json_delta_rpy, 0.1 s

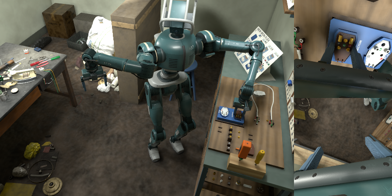R 164 -571 345, 0 0 -100, 0 100 0, 110. L 449 292 62, 1 -1 -100, -64 -77 0, 41. Base. Camera 1252 -659 1253, -68 25 -69, 35 94 0

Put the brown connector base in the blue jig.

{"left": {"position": {"x": 0.5, "y": -1.3, "z": 0.1}, "grip": 0.28}}
